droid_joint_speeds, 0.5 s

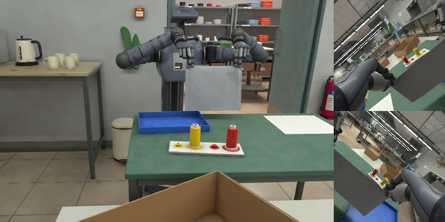R joints 88 34 -61 114 40 -94 63, 590 -103 272, 41 1 -91, 91 2 41, 0, tips 14 41 125, 25 49 125, 7 52 126, -11 43 56, -22 42 51. L joints 89 44 -64 106 55 -69 43, 625 130 274, 39 -13 -91, -86 29 -41, 0, tips 15 -40 125, 24 -49 125, 6 -49 127, -10 -43 56, -22 -41 51. Torso joints 571. Base. Camera 1840 -517 465, -92 22 -31, 23 97 1

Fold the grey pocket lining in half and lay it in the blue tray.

[-0.19, 0.71, 0.31, 0.48, 0.28, 0.20, -0.15, 1.00, 0.000, 0.000, 0.000, 0.000, 0.000, 0.000, 0.000, 0.000, 0.000, 0.000, 0.000, 0.000, 0.000, 0.000, 0.000, 0.08, -0.41, -0.09, 0.29, -0.34, -0.45, 0.58, 1.00, 0.000, 0.000, 0.000, 0.000, 0.000, 0.000, 0.000, 0.000, 0.000, 0.000, 0.000, 0.000, 0.000, 0.000, 0.000, 0.002, 0.000, 0.000, 0.000]
